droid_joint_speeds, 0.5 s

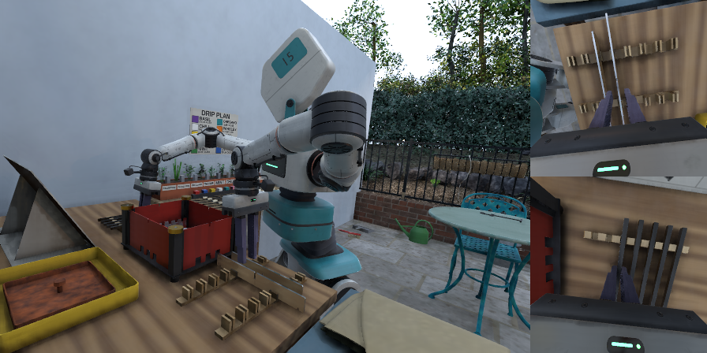R joints 107 41 -123 80 -74 64 5, 572 -277 28, 12 6 -99, 48 -88 0, 10. L joints 122 49 -119 138 -77 78 19, 288 206 78, -5 9 -99, 88 47 0, 28. Torso joints 290. Base. Camera 500 822 387, -37 -92 -14, -93 36 7

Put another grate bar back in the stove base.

[0.26, -0.02, 0.18, 0.09, 0.12, 0.34, -0.21, 1.00, 0.00, 0.00, 0.00, 0.00, 0.00, 0.00, 0.00, 0.78, 0.000, 0.000, 0.000, 0.000]
